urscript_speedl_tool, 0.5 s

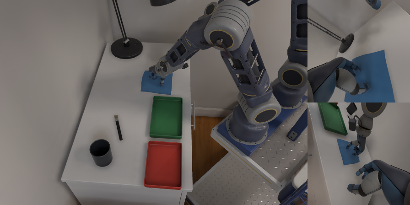R 143 711 909, -5 98 16, -95 0 -30, 18, tips 13 18 105, 13 60 105, 5 37 63, -8 34 56. L 15 793 808, 0 100 -1, 56 -1 -83, 23, tips 13 -15 104, 12 -65 105, 5 -37 63, -8 -34 56. Camera 806, 0 76 65, 100 0 0

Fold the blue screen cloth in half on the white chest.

speedl(in_tool([0.000, 0.000, 0.000, 0.00, 0.00, 0.00]), a=5) # right
rq_move(199) # right
set_thumb([0.000, 0.000, 0.000]) # right
set_index([0.000, 0.000, 0.000]) # right
set_middle([0.000, 0.000, 0.000]) # right
set_ring([0.000, 0.000, 0.000]) # right
speedl(in_tool([0.060, 0.051, 0.001, 0.00, 0.00, 0.11]), a=5) # left
rq_move(183) # left
set_thumb([0.001, 0.000, 0.002]) # left
set_index([0.002, 0.002, 0.000]) # left
set_middle([0.000, 0.000, 0.000]) # left
set_ring([0.000, 0.000, 0.000]) # left
